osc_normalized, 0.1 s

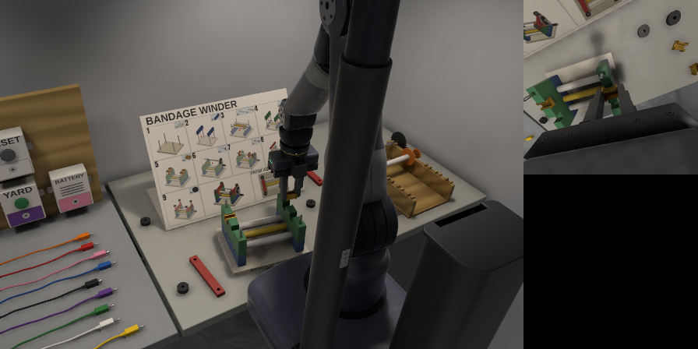R 357 -47 132, 0 0 -100, -12 -99 0, 27. Base. Camera -409 462 851, 71 -39 -59, -46 -89 4

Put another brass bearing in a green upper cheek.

[0.002, 0.003, -0.003, 0.000, 0.000, 0.000, 0.99, 0.000, 0.000, 0.000]
